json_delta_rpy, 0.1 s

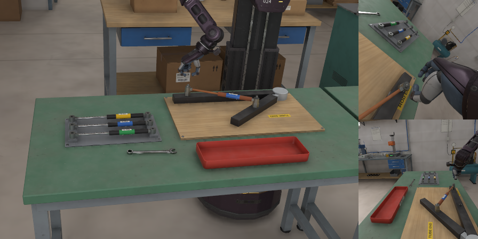R 429 -407 113, 0 0 -100, 11 -99 0, 11, tips 14 22 90, 15 56 92, 5 36 63, -8 34 56, -18 33 50. Base. Camera 2115 -644 843, -87 11 -48, 9 99 6

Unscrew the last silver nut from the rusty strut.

{"arm": {"position": {"x": 0.1, "y": -0.1, "z": -7.9}, "rotation": {"roll": 0.1, "pitch": 0.0, "yaw": -0.7}}}
